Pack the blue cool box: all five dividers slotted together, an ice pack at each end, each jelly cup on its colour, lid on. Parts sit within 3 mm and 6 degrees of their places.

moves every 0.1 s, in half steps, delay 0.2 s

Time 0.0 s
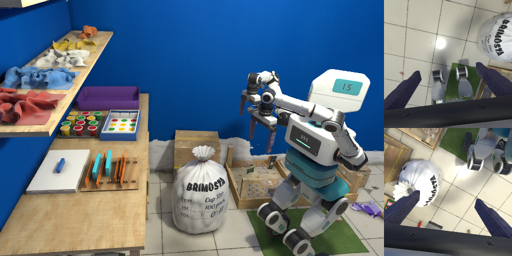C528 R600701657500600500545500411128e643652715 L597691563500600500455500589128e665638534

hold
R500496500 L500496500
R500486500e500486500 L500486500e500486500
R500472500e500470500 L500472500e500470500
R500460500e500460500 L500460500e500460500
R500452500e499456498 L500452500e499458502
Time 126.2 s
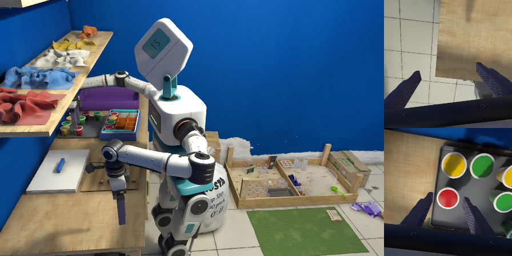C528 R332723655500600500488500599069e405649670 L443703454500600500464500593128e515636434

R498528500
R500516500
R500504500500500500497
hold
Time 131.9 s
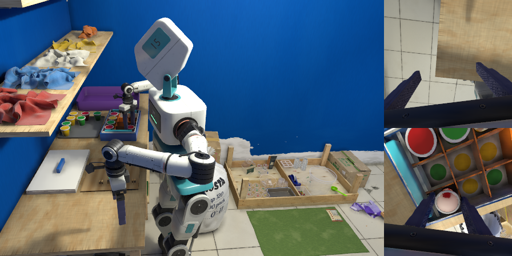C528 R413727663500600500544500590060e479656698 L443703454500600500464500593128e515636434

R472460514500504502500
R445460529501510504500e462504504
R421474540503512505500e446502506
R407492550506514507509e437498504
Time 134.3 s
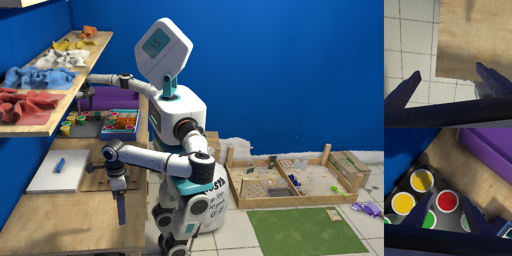C528 R327723710483596522580500560069e411654676 L443703454500600500464500593128e515636434

R500520500
R500526500
R500528500500500500497
R500520498
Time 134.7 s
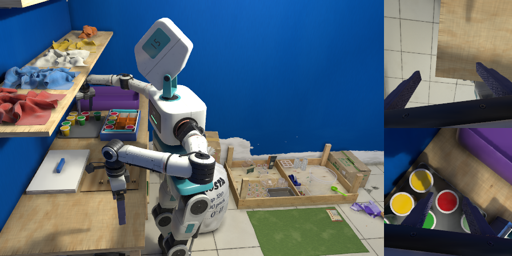C528 R327725711484596522580500560066e410655676 L443703454500600500464500593128e515636434

hold
R500500500
R500500500500500500497
hold
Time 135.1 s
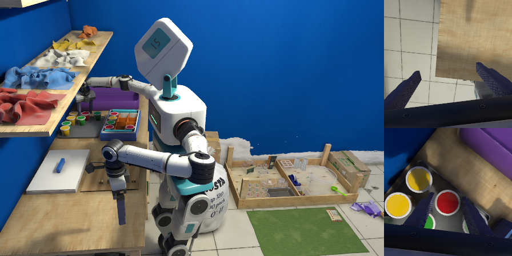C528 R327729710484596522580500560063e410656676 L443703454500600500464500593128e515636434

R500500500500500500497
hold
R500500500500500500497
hold
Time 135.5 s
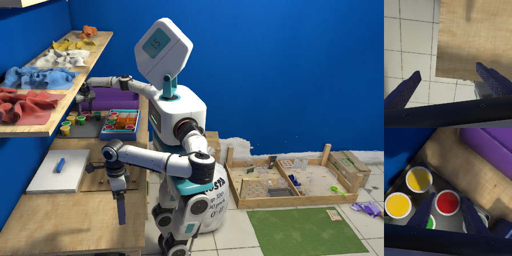C528 R327729710484596522580500560056e410656676 L443703454500600500464500593128e515636434

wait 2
R500484500
R500466500
R500444500
R504430499500498500500
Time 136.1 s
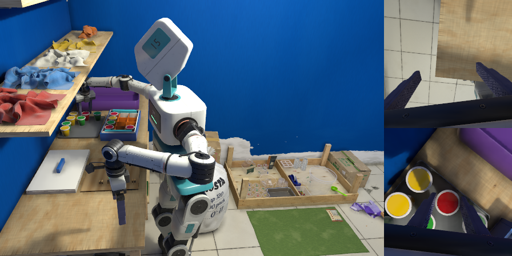C528 R327727711484596522580500560055e410655676 L443703454500600500464500593128e515636434

R515430501500490500500
R529440502500480500500
R546458502500472500500
R560476501500466500500
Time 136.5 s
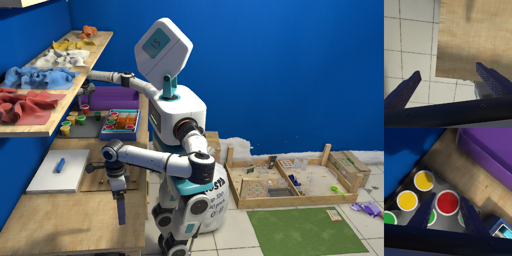C528 R329713710482596521577500564055e416650681 L443703454500600500464500593128e515636434

R568490501500464500500
R570496501500464500500
R568500501498464500500
R568502501498464498500e574518528 Le500500500
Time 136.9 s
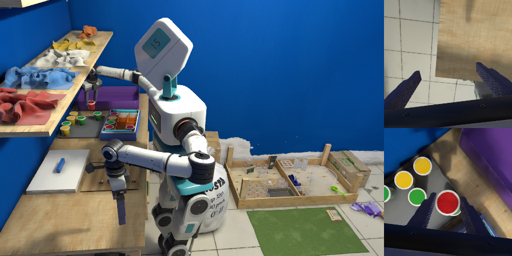C528 R342708711477596517558500581055e434652693 L443703454500600500464500593128e515636434

R569502499500462498500
R569500499500462498500
R570500501500464498500
R570500501498464498500
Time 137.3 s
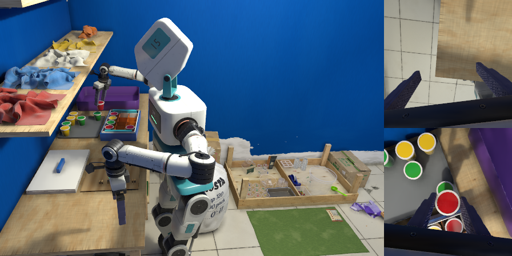C528 R357708711473596510533500594055e451656698 L443703454500600500464500593128e515636434

R570500501498464500500
R570500501500464500500e566520502
R570500501500464500500e561518499
R570500501500464498500e554518496
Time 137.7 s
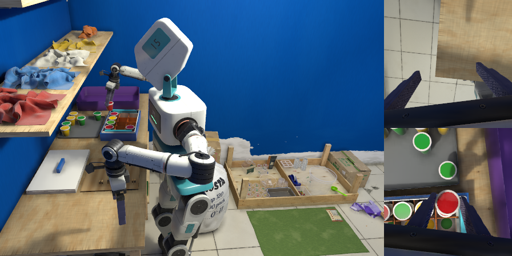C528 R373708711472596502506500600055e466659699 L443703454500600500464500593128e515636434

R570500501500464498500
R570500501500464498500
R572500500500462498500
R572500500500462500500
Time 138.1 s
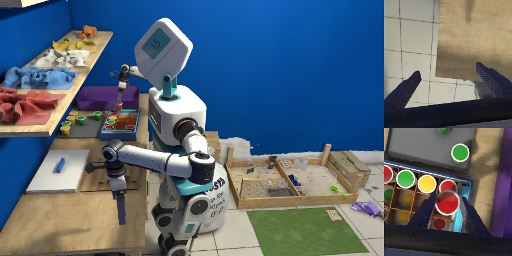C528 R388708711472596494479500598055e479662698 L443703454500600500464500593128e515636434

R572502500500464500500e544512488
R568506501500466498500e540512487
R549516499500470498500e526510490
R529524500498478500500
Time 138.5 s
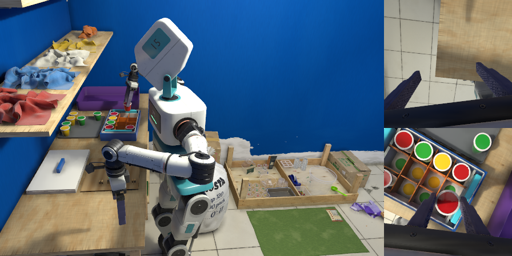C528 R404708711475596487452499588055e490664695 L443703454500600500464500593128e515636434

R512518499500488500500
R504506501500496498500
R500500500
hold
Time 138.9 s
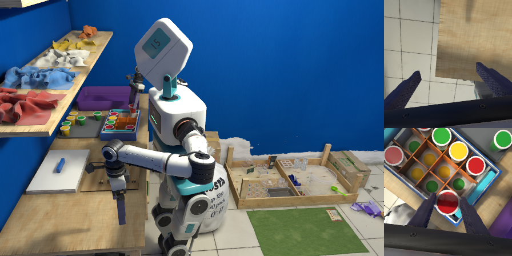C528 R409712711477596484441499580055e492665694 L443703454500600500464500593128e515636434

R500502500
R500516502
R500530502
R500542502
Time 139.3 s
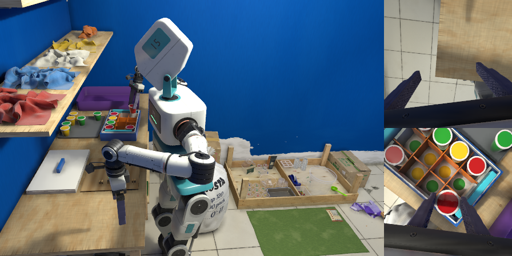C528 R409712711478596483441500580055e492666694 L443703454500600500464500593128e515636434

R500548500e507516494
R500544500e503518495
R500536500e503516495
R500528500
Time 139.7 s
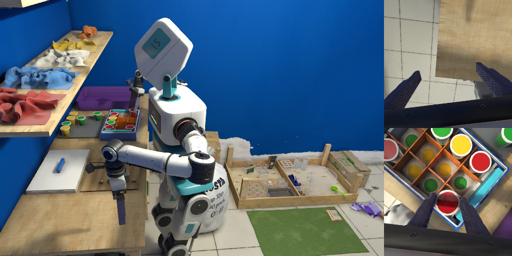C528 R409722711478596483441501580055e493669693 L443703454500600500464500593128e515636434

R500522500502500500504
R500512500
hold
hold
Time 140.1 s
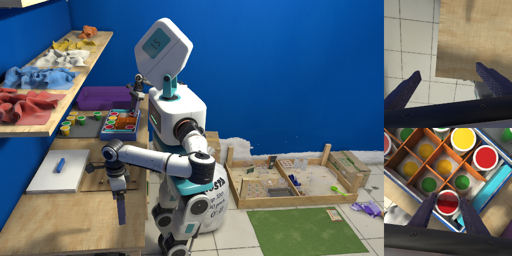C528 R409728711478596484441500580055e493670692 L443703454500600500464500593128e515636434

hold
hold
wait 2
R500492500
R500484500
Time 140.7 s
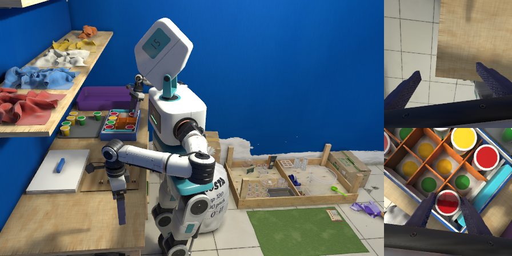C528 R409728711478596484441500580059e493670692 L443703454500600500464500593128e515636434

R500472500
R498464498
R481458488502492500500
R464458475503480497500e458488516
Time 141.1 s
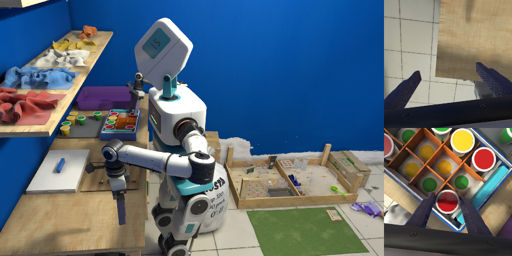C528 R409722711478596484441500581059e493668693 L443703454500600500464500593128e515636434

R447474467505472495500
R438492461506468492506
R435500459506466492500
R435500459507466494500e419486512
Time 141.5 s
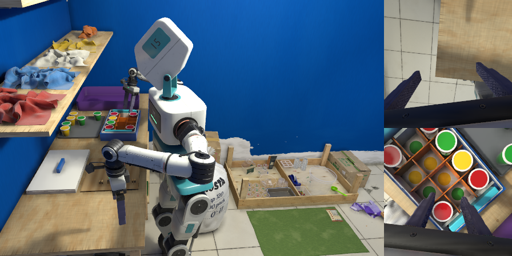C528 R399716704485598484426500568059e481664697 L443703454500600500464500593128e515636434

R435500459507466496500
R434500460509466496500
R434500460509464496500
R434502460510464498500
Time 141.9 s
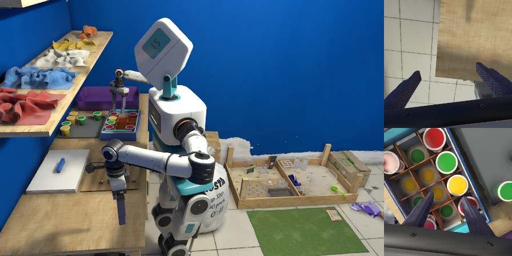C528 R384716695493599487411500546065e463659699 L443703454500600500464500593128e515636434

R434500460508466498500
R434500460508466498500
R432500460510466500500
R432500460510466500500
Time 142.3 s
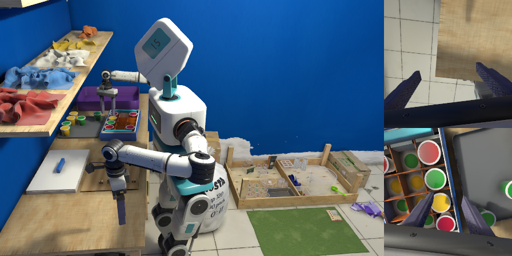C528 R370717686499600492402500521065e445655697 L443703454500600500464500593128e515636434

R432498460510466500500
R430500460511466502500
R430500462509464502500
R430498462509464502500e437484455
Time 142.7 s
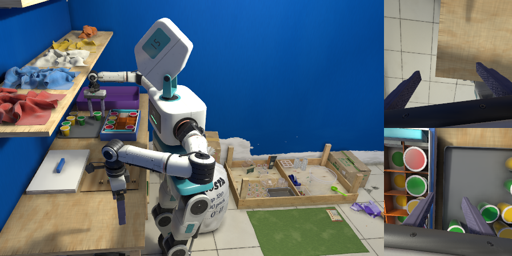C528 R354717678500600500400500495065e428651690 L443703454500600500464500593128e515636434

R432500460509466504500
R429498459510466506500
R430500460509466504500
R430500460509466504500
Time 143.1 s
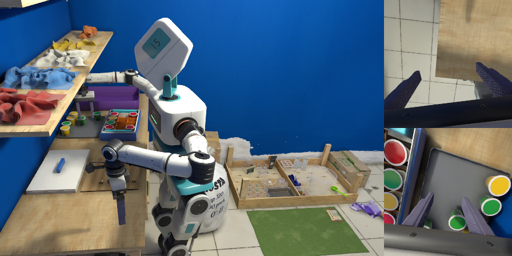C528 R339717669498600506405500468065e414649679 L443703454500600500464500593128e515636434

R430500460510466506500
R430500460510466506500
R430506460508466506500
R432516462508466508500
